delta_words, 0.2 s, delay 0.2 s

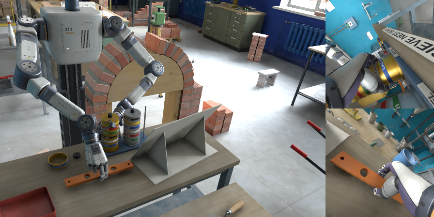R -184 820 867, 0 100 1, 52 1 -86, 36, tips 15 21 124, 23 72 125, 6 72 125, -10 43 56, -22 41 51. L -182 784 1082, 28 21 -94, 96 -1 28, 75, tips 15 -3 124, 21 -93 125, 4 -93 125, -13 -92 121, -28 -93 108. Base. Camera 856, 5 49 87, 100 -10 0

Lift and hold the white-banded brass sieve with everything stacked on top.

R right 1 down 23 tipaway 0 close 14t500509498i500496499m500496499r500500500l501500500 L left 1 up 16 tipaway 0 close 15t501463495i500518500m501509500r500505500l500502501 B500500500
